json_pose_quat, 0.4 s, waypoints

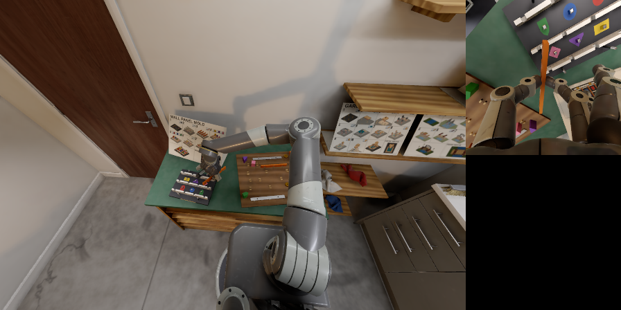R 471 332 968, 6 7 -100, 62 78 9, 1, tips 0 -14 175, 30 100 174, 0 10 177, -30 95 176. Base. Camera 14 164 1792, 60 6 -79, 9 -100 0
{"arm": {"position": [0.471, 0.332, 0.968], "rotation": [0.015, 0.329, 0.943, 0.044], "gripper": 0.001, "thumb": [0.000, -0.014, 0.175], "index": [0.030, 0.100, 0.174], "middle": [0.000, 0.010, 0.177], "ring": [-0.030, 0.095, 0.176]}, "base": [0.000, 0.000, 0.000]}

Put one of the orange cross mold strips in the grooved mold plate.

{"arm": {"position": [0.455, 0.428, 0.968], "rotation": [0.006, 0.173, 0.984, 0.048], "gripper": 0.000, "thumb": [0.000, 0.007, 0.164], "index": [0.030, 0.095, 0.176], "middle": [0.000, -0.021, 0.159]}}
